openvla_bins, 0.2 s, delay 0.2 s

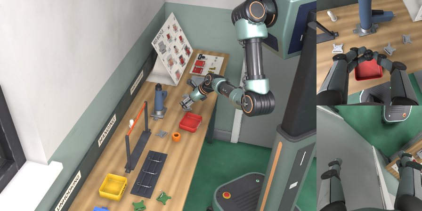R 795 -522 1949, 1 78 62, -89 29 -35, 126, tips 0 -75 146, 12 74 147, -12 74 147. L 137 -14 1782, -48 40 78, 60 -51 62, 13, tips 0 15 145, 12 -14 147, -12 -15 146. Base. Camera 1233, -1 -78 -63

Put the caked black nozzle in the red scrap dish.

128 128 128 128 128 128 255 128 128 128 128 128 128 128 128 128 135 139 132 128 129 127 0 128 128 128 128 128 128 128 128 128 128 128 128
